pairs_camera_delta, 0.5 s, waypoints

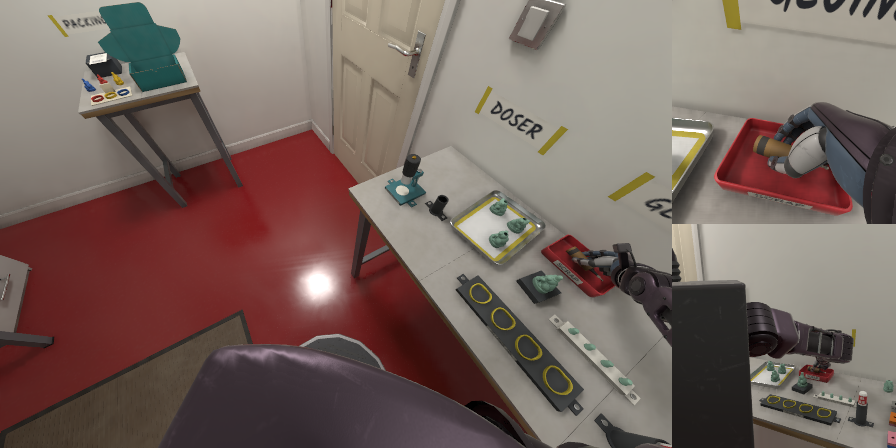R 657 91 595, -16 2 99, 96 -24 16, 19, tips 13 21 104, 20 52 105, 5 53 105, -8 36 47, -18 35 42. Base. Camera 586, 0 -55 -84

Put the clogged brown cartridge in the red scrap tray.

position x=+0 y=+10 z=+14 rotation rx=-0.1 ry=+0.1 rz=+0.0 grip=-15 thumb thumb_x=+2 thumb_y=+15 thumb_z=-4 index index_x=-1 index_y=-8 index_z=-3 middle middle_x=+0 middle_y=-6 middle_z=-2 ring ring_x=+0 ring_y=+0 ring_z=+0 little little_x=+0 little_y=+0 little_z=+0 | base forward=+0 left=+0 turn_left=+0.0
